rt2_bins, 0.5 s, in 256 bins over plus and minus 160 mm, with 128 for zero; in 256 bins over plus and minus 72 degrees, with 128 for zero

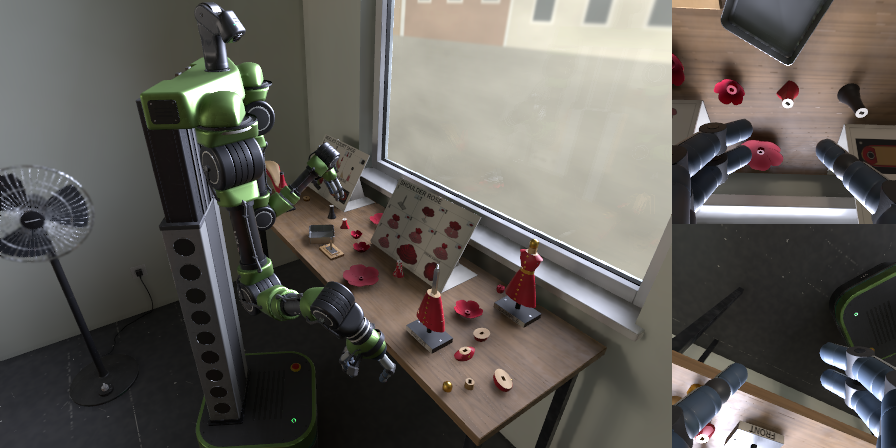R 388 -501 943, 7 15 -99, -91 42 0, 57, tips 0 -38 146, 12 36 146, -12 36 146. L 361 416 988, 27 15 -95, -42 91 2, 49, tips 0 34 146, 12 -33 147, -12 -33 147. Base. Camera 287 -1177 1737, 4 87 -49, 100 -6 -2

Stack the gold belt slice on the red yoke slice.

0 128 128 128 128 128 128 139 128 128 128 128 128 128 128 128 128 88 236 105 126 128 174 154 128 128 128 128 128 128 128 128 128 128 128 128
